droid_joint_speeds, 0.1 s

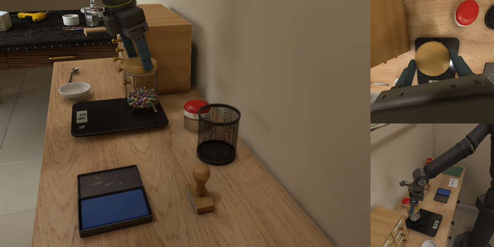R joints 12 31 90 -7 45 24, 577 -141 145, 22 -14 -96, -53 -85 0, 79. Camera -2 -553 376, 78 39 -49, 46 -89 2

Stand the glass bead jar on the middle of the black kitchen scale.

[-0.05, -0.12, 0.21, 0.00, -0.05, 0.02, 0.31]
